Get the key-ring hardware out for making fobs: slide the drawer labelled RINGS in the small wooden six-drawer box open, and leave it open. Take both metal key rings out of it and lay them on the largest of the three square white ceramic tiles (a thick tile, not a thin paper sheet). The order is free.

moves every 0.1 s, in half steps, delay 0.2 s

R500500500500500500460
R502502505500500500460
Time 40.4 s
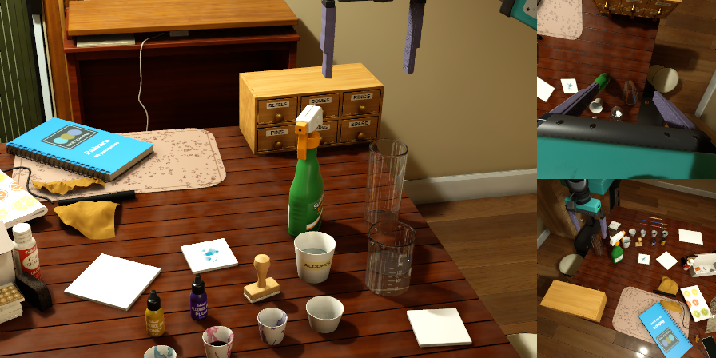C530 R544627561500600500598500520128e561562544

R502508514500500500460
R504518533502498501500
R508530553504498502460
R513542572504498500460
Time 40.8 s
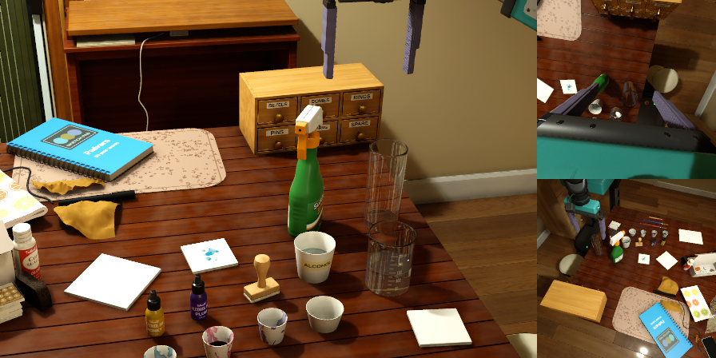C530 R545628564500600500598500521104e561564546

R515550586504498500460
R514552593506496501461
R517554596507496503500
R518554594
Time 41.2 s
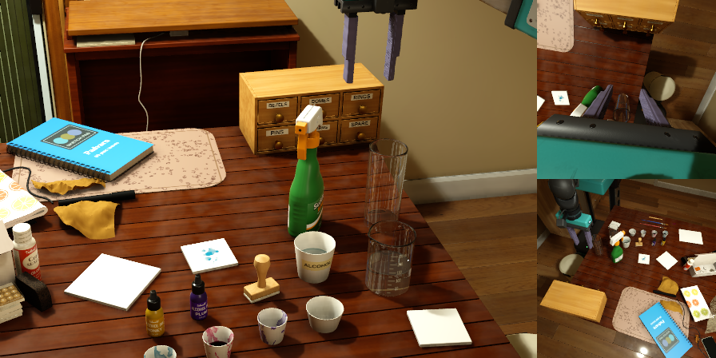C530 R547638581499600503597500522045e563572560

R516554594506498501500
R514550588506498501500
R514544579506496501500
R511536565506498501500
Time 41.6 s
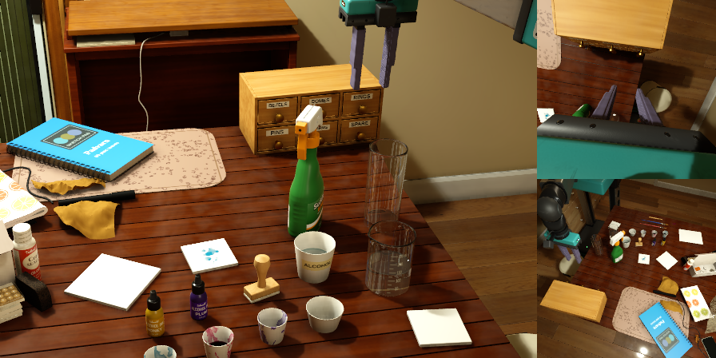C530 R551649600498600507597500524045e566582575

R508528553
R507520537504498502500
R504514524
R501506512
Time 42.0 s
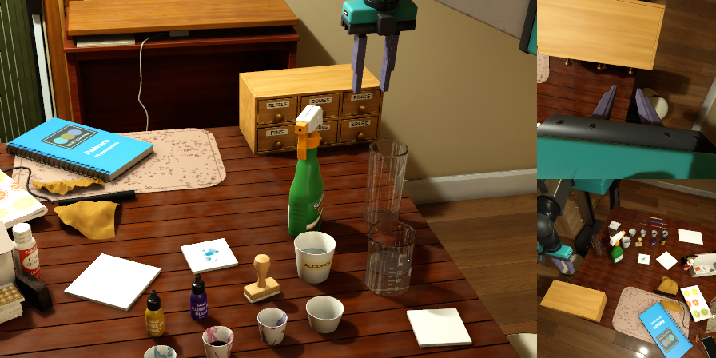C530 R553656612497600509597500526045e568587584

R500502504
hold
hold
hold
R499510506
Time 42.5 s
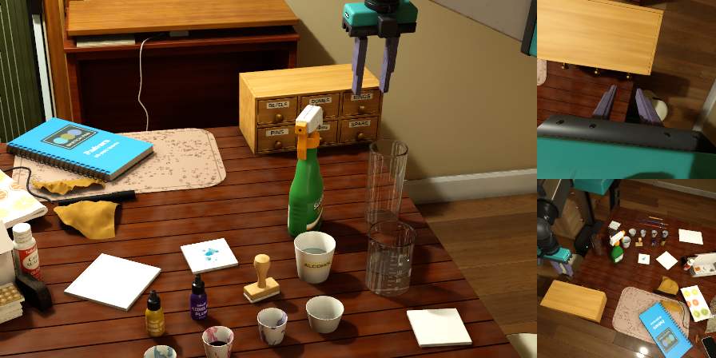C530 R553657613497599510596500526045e568588585

R499522513
R497540521
R496552527
R497556525
R498550519
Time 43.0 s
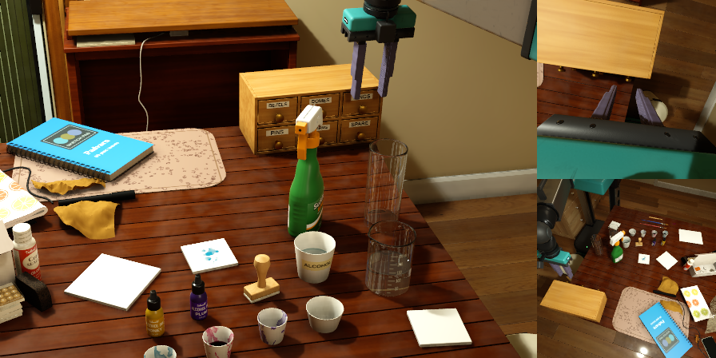C530 R553662616497599510597500526045e568595589

R498540510
R497528505
R498516504
hold
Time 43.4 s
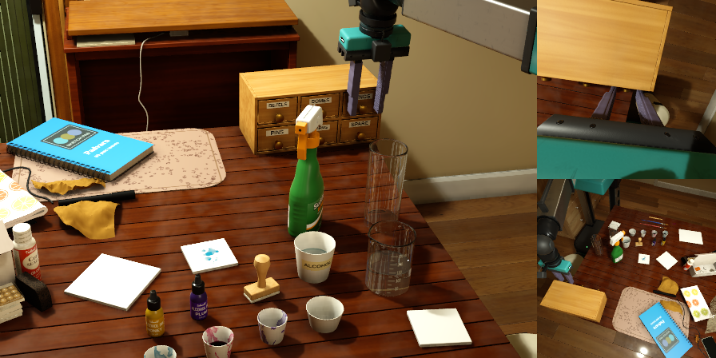C530 R552672620497599510597500526045e567602591

R500500500
hold
hold
R500500500500500500460
R500500500500500500460
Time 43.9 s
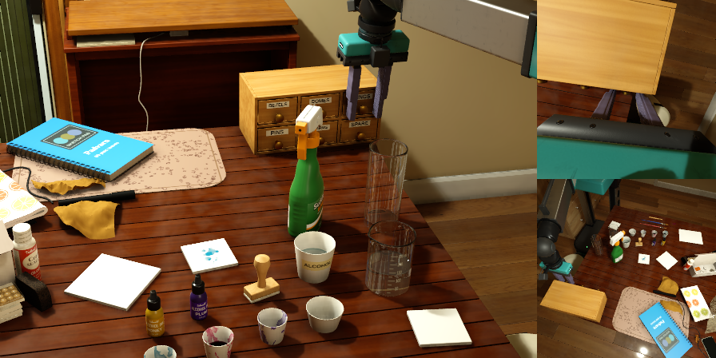C530 R552673620497599510597500526045e567603592

R500500500500500500460
hold
R500500500500500500468
hold
hold
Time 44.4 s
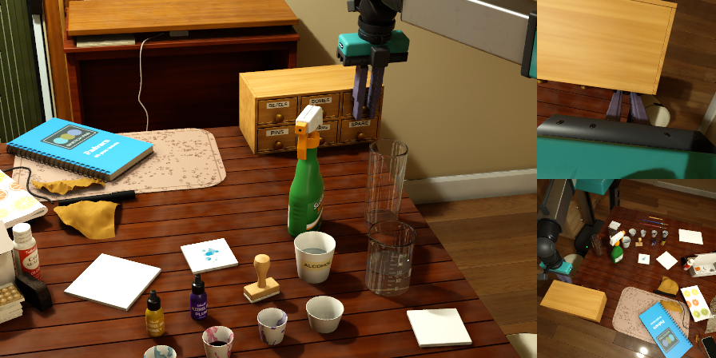C530 R552673620497599510597500526016e567603592

hold
R502500496
R503500488
R507500475
R512500459
R515500450
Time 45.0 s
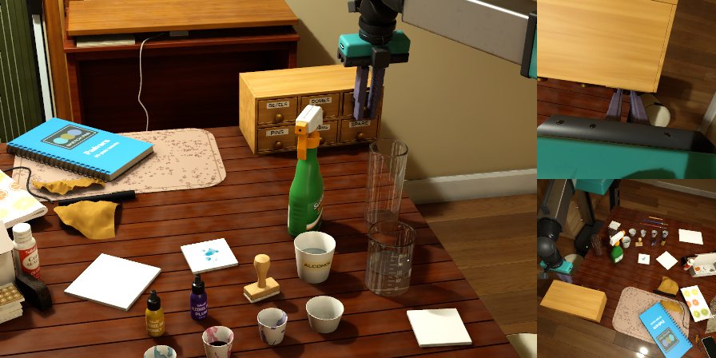C530 R553673617497599510597500526016e568603589

R516500443
R516500443
R517500446
R513500453
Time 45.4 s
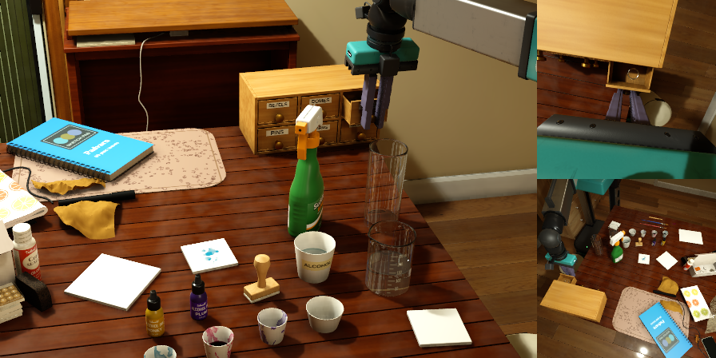C530 R556673606497599510597500526016e571603578

R511500468
R506500483
R503500495
R501500498
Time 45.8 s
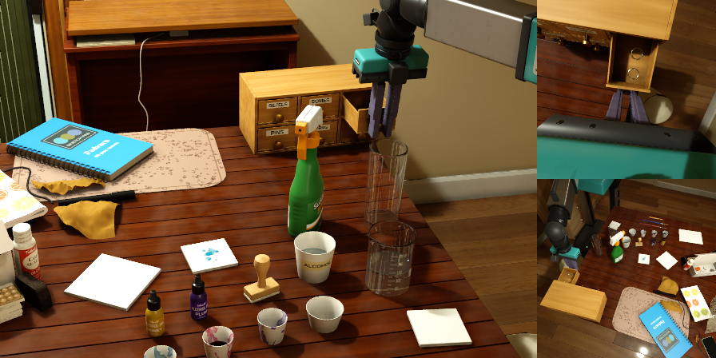C530 R558673599497599510597500526016e574603571

hold
hold
R500500500500500500512
hold
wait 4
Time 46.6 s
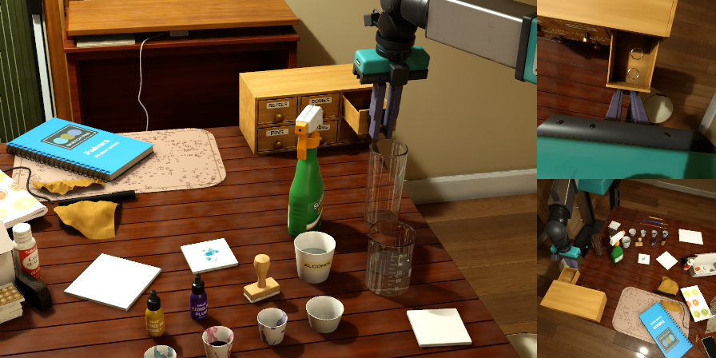C530 R558673599497599510597500526027e574603571

R500498500
R500488500
R500476500
R500452500
R500434500498500499507
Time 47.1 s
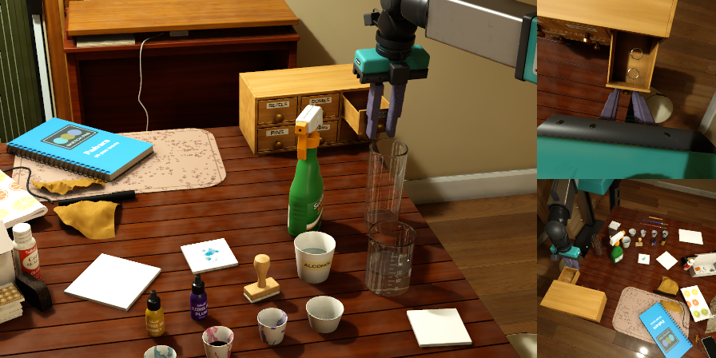C530 R558672599497599510597500526028e574601571

R497426516496500498500
R490434535495500497500
R484458557491500496500
R482484567488500497500
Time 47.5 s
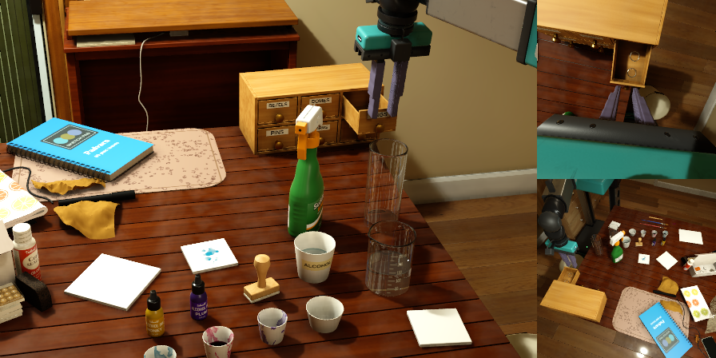C530 R557659601497600509597500526028e572589575

R483498565490500498500
R486500553492500498500
R491500533
R493500519498500499500
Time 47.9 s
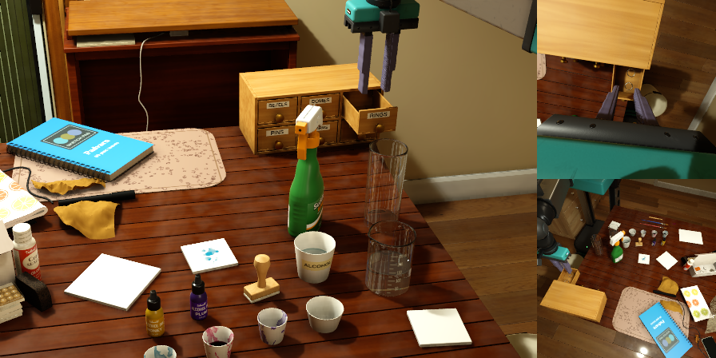C530 R554655613500600502596500526035e567586592

R497500507
R498500504
hold
hold
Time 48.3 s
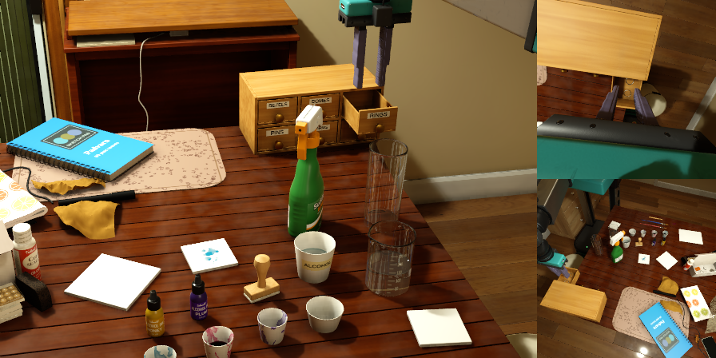C530 R553655617500600500596500526035e566586596

R501508503
R501518507
R504536511
R504548511
R505556509
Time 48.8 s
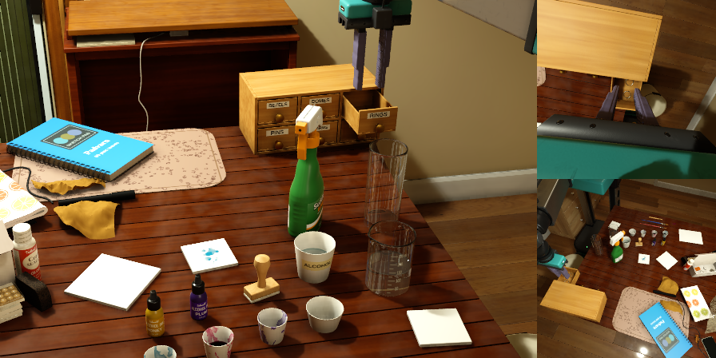C530 R553658618500600500596500526035e566590597

R505554504
R504544502
R502534501
R500524500
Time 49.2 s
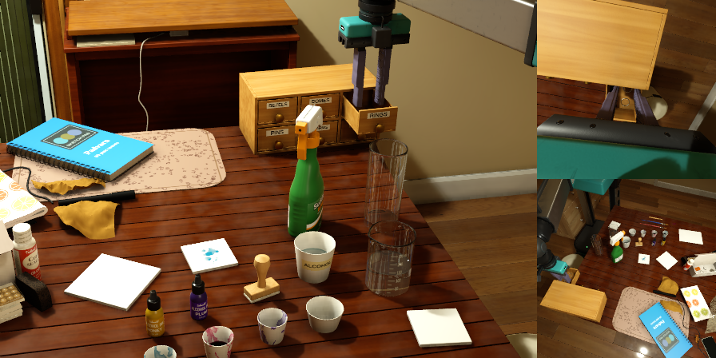C530 R554669620500600500596500526035e566599598

R500518500
R500510500
hold
hold
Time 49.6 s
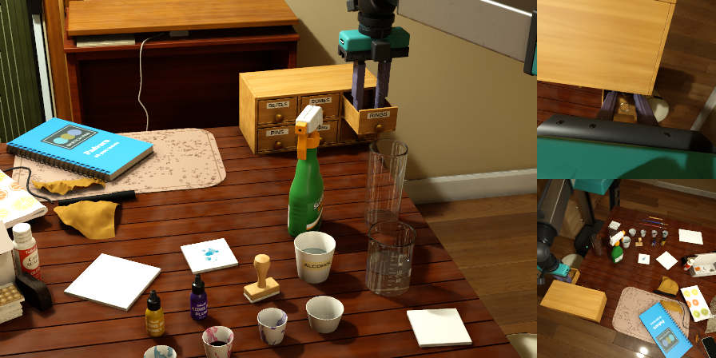C530 R554673620500600500596500526035e567602598

R500504500500500500497
hold
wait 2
R500504500500500500497
hold
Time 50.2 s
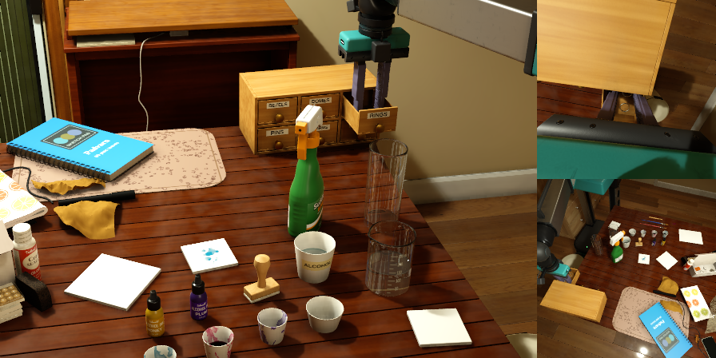C530 R554673620500600500596500526032e567602598

R500504500500500500497
hold
R500504500500500500497
hold
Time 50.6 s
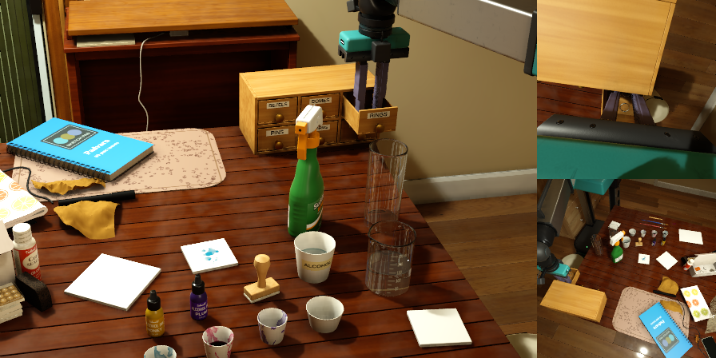C530 R554673620500600500596500526025e567602598

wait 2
R500498500
R500488500
R500466500
R500440500
R493424492
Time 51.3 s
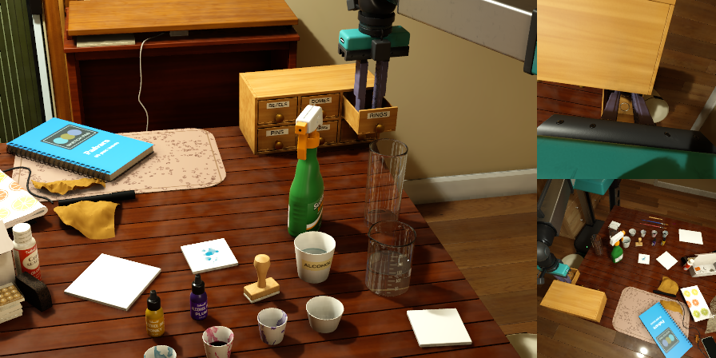C530 R554670619500600500596500526025e567600598

R481420480
R461438460
R440468439
R427490424
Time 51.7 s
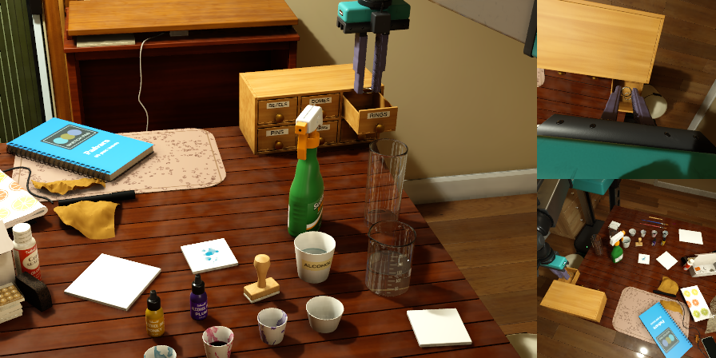C530 R550655615500600500597500526025e563587594

R423498420
R423500420
R422500421
R422502421
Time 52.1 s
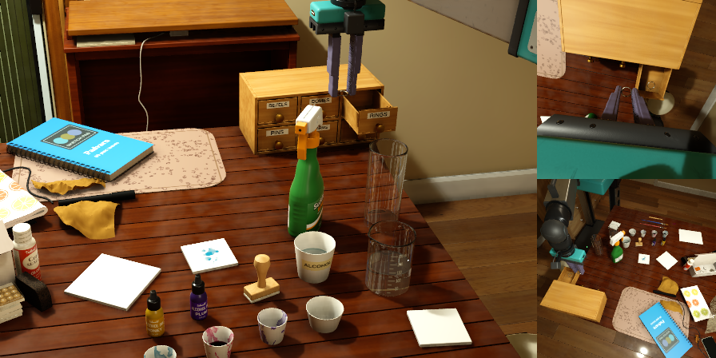C530 R534654599500600501596500526025e550586579

R423500420
R423500420
R423500420
R422500421
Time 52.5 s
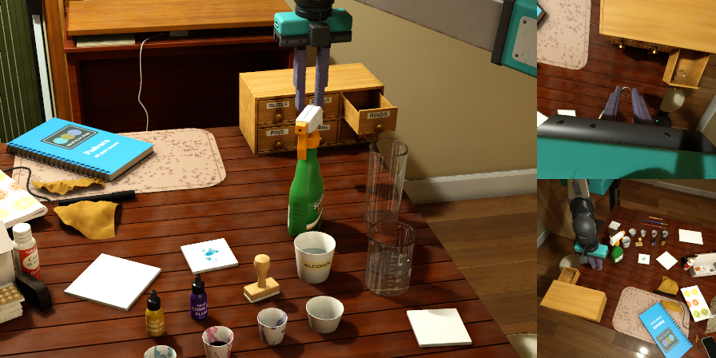C530 R518654583500600501596500526025e536586565

R424500422
R425500421
R423500420
R423500420
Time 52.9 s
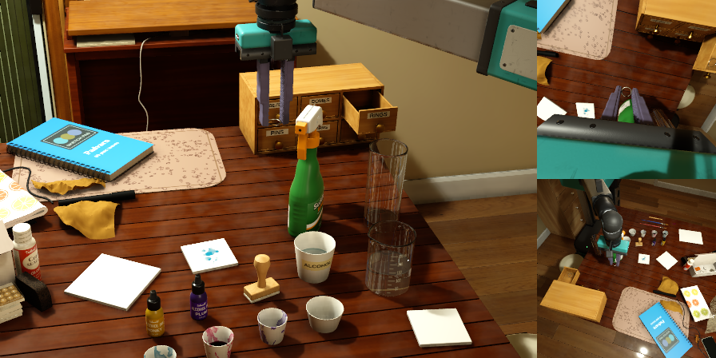C530 R502654567500600501597500526025e522586551

R422500421
R422500421
R423500420
R423500420
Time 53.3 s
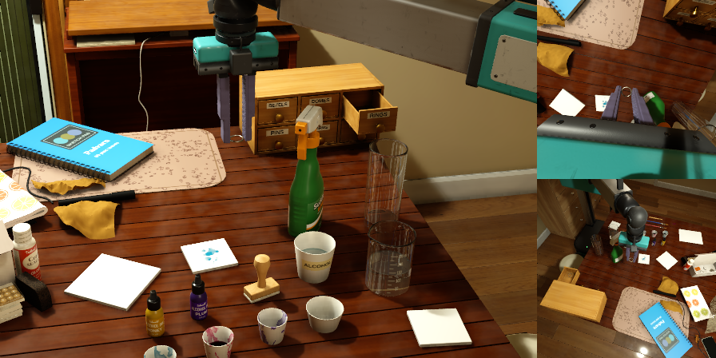C530 R486654550500600501597500526025e507586537

R423500420
R424500422
R424500422
R424502422
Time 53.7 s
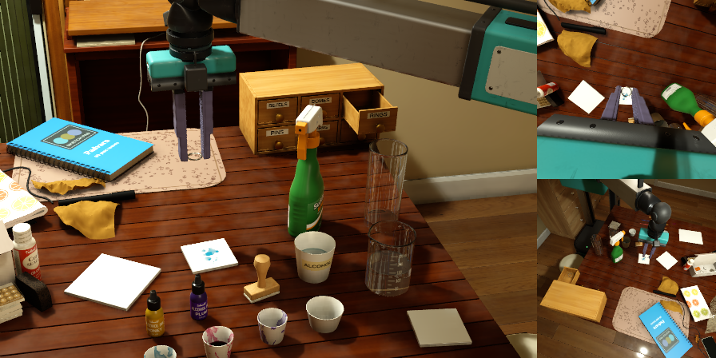C530 R470654534500600501596500526025e492586523

R425510421
R429528425
R436550435
R447572449
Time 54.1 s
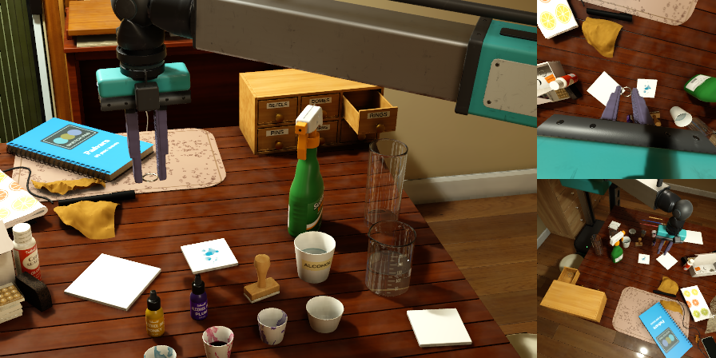C530 R454657518500600501596499526025e478588509

R460592459
R471594469
R480586477
R486572487
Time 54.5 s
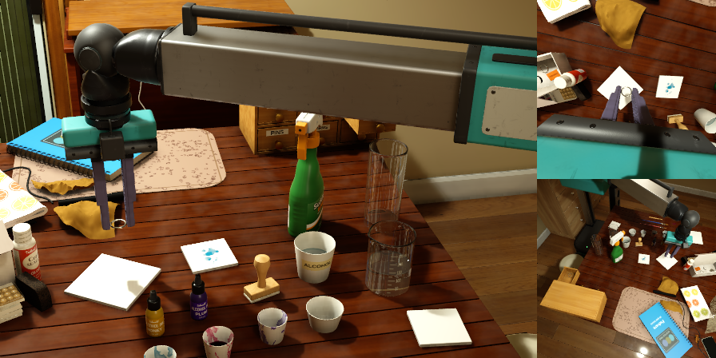C530 R445674508500600500596499526025e469603501

R492558494
R497544496
R500530500
R502518501
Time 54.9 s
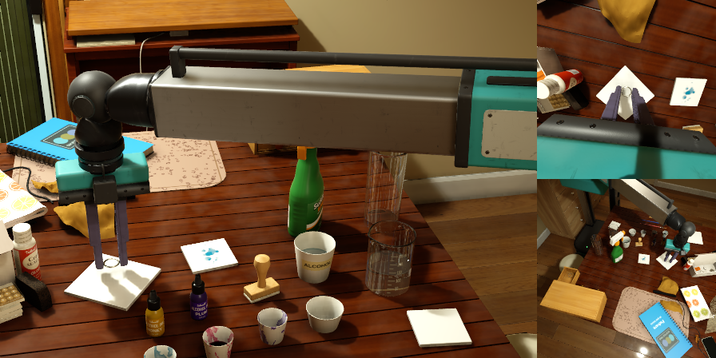C530 R443687507500600500597500526025e467614500

hold
hold
R500500500500500500510
hold
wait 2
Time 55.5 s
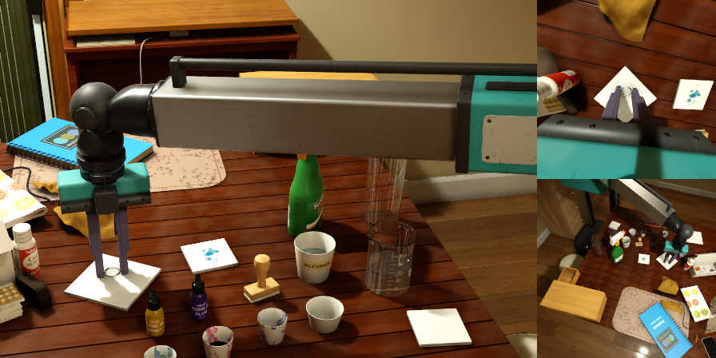C530 R443689507500600500596500526025e467617500

hold
R500490500
R500476500
R503452504
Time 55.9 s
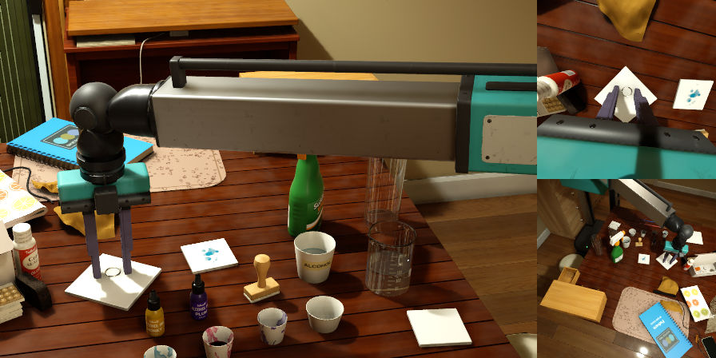C530 R443689507500600500596500526035e467616500

R507432508
R517412517
R527400523
R535400534
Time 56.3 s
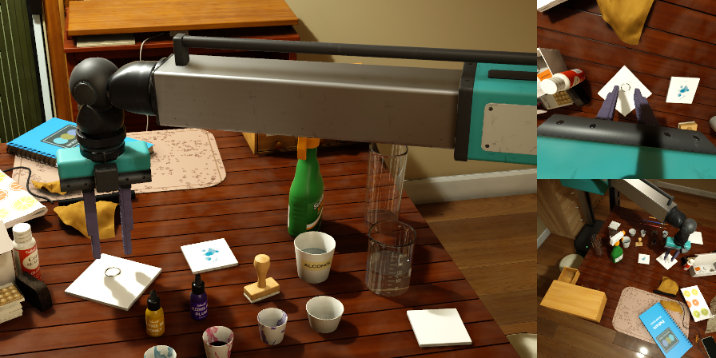C530 R445676508500600500596500526035e469604501

R544410543
R557432553
R569454565
R576478573
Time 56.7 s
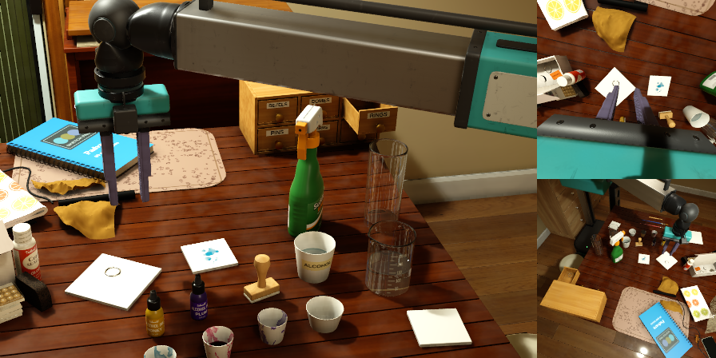C530 R454657517500600500596500526035e478588508

R579492577
R581500578
R581502578
R581502578
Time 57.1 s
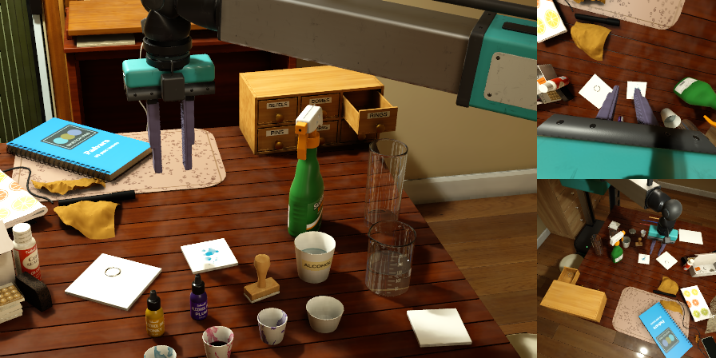C530 R470654532499600500596501526035e493586521

R581502578
R581500578
R579500577
R579500577
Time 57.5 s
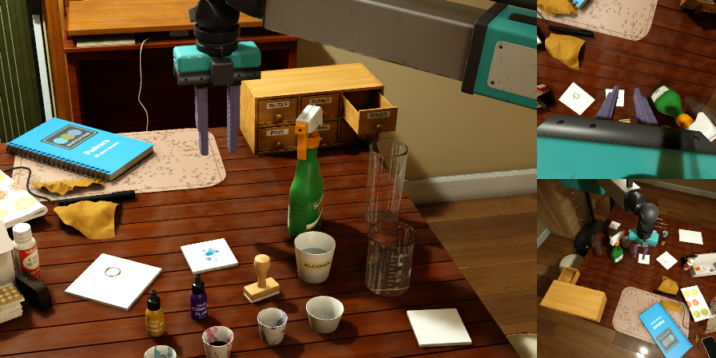C530 R487655548499600500596501526035e509586535

R582500576
R582500576
R581502578
R579502577
